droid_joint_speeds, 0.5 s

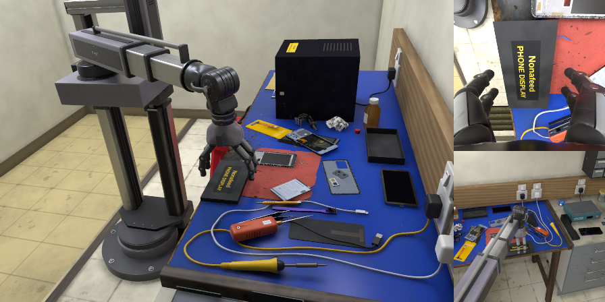R joints -58 97 134 0 -90 -32, 424 605 803, 0 0 -100, -1 100 0, 116, tips 18 -66 147, 18 66 146, -18 66 146, -18 -66 146. Torso joints 719. Camera 1207 865 1343, -82 -27 -50, -27 96 -8

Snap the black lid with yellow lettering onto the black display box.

[0.00, -0.003, -0.003, 0.00, 0.00, 0.01, 0.07, 0.000, 0.000, 0.000, 0.000, 0.000, 0.000, 0.000, 0.000, 0.000, 0.000, 0.000, 0.000, 0.000]
